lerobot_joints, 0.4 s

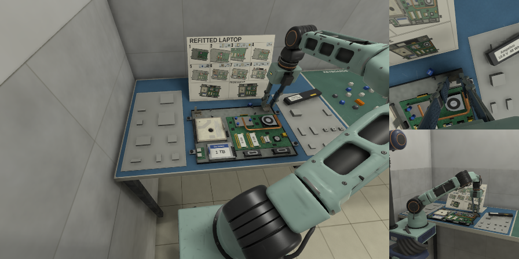R joints 72 60 76 86 -58 80 9, 507 -270 897, 0 0 -100, -1 -100 0, 30. Torso joints 270. Base. Head -6 52. Camera -5 127 1399, 61 -6 -79, -10 -99 0
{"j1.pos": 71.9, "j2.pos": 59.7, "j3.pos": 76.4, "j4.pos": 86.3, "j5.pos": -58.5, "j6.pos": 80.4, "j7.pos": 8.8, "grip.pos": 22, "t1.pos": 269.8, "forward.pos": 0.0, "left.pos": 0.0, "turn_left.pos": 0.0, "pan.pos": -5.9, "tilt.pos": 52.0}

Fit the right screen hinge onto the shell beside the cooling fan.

{"j1.pos": 71.8, "j2.pos": 59.9, "j3.pos": 76.1, "j4.pos": 86.7, "j5.pos": -58.7, "j6.pos": 79.9, "j7.pos": 9.1, "grip.pos": 16, "t1.pos": 269.8, "forward.pos": 0.0, "left.pos": 0.0, "turn_left.pos": 0.0, "pan.pos": -5.9, "tilt.pos": 52.0}
